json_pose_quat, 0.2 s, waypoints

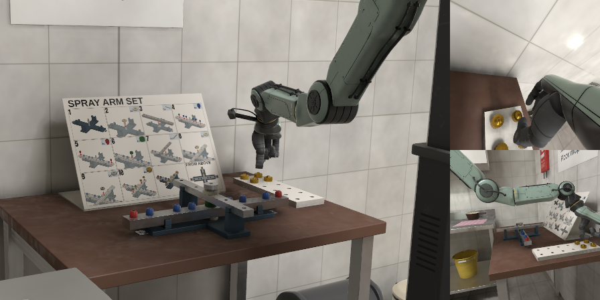R 778 -160 47, 0 0 -100, 75 -66 0, 19, tips 22 29 129, 23 83 130, 8 53 89, -13 48 80. Base. Camera -860 998 487, 83 -52 -19, -53 -85 3
{"arm": {"position": [0.778, -0.160, 0.047], "rotation": [0.001, 0.910, 0.414, -0.001], "gripper": 0.019, "thumb": [0.022, 0.029, 0.129], "index": [0.023, 0.083, 0.130], "middle": [0.008, 0.053, 0.089], "ring": [-0.013, 0.048, 0.080]}, "base": [0.000, 0.000, 0.000]}

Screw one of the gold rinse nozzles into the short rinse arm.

{"arm": {"position": [0.778, -0.157, 0.026], "rotation": [0.001, 0.910, 0.414, 0.000], "thumb": [0.023, 0.031, 0.128], "index": [0.023, 0.081, 0.130], "middle": [0.008, 0.052, 0.089], "ring": [-0.013, 0.049, 0.080]}}
